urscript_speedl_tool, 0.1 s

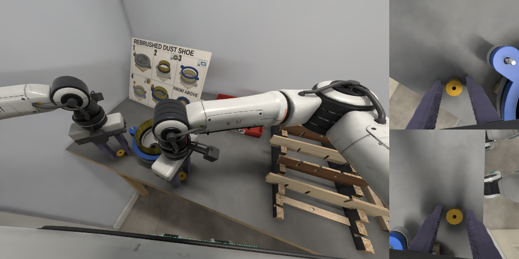R -42 425 165, 0 100 0, -50 0 -87, 42. L -277 426 253, 0 100 0, 93 0 37, 44. Base. Head 5 49. Camera 446, 0 76 66, 100 0 0

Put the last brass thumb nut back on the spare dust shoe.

speedl(in_tool([-0.004, -0.007, 0.003, 0.00, 0.00, 0.00]), a=5) # right
rq_move(250) # right
speedl(in_tool([0.005, 0.005, -0.001, -0.01, 0.00, 0.03]), a=5) # left
rq_move(248) # left
set_base([0.000, 0.000, 0.00])
set_head([0.00, 0.00])
